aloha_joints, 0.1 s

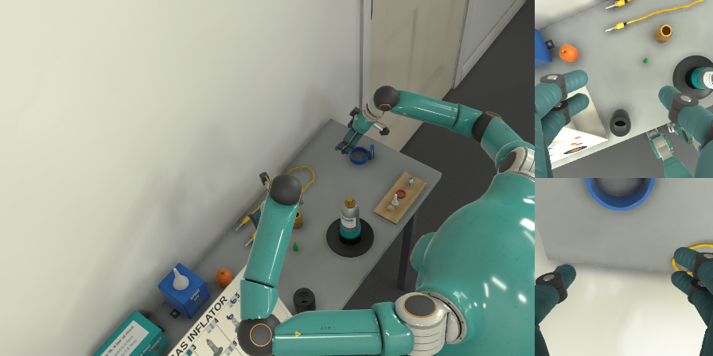R joints 48 53 -15 97 -127 79 102, 605 -306 91, 48 15 -87, -30 95 0, 86, tips 0 -52 145, 12 51 147, -12 51 147. L joints 96 69 -44 115 -91 95 -47, 498 162 324, 35 -16 -92, -42 -91 0, 62, tips 0 40 146, 12 -39 147, -12 -39 147. Torso joints 438. Base. Camera -132 773 1637, 44 -42 -80, -78 -61 -11
[1.676, 1.196, -0.761, 1.998, -1.585, 1.660, -0.826, 0.49, 0.000, 0.040, 0.146, 0.012, -0.039, 0.147, -0.012, -0.039, 0.147, 0.843, 0.918, -0.259, 1.686, -2.217, 1.386, 1.774, 0.68, 0.000, -0.052, 0.145, 0.012, 0.051, 0.147, -0.012, 0.051, 0.147, 0.438, 0.000, 0.000, 0.000]

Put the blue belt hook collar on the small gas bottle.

[1.677, 1.194, -0.762, 1.998, -1.587, 1.661, -0.822, 0.50, 0.000, 0.040, 0.146, 0.012, -0.040, 0.147, -0.012, -0.040, 0.147, 0.843, 0.919, -0.259, 1.686, -2.216, 1.385, 1.772, 0.68, 0.000, -0.051, 0.146, 0.012, 0.051, 0.147, -0.012, 0.051, 0.147, 0.438, 0.000, 0.000, 0.000]
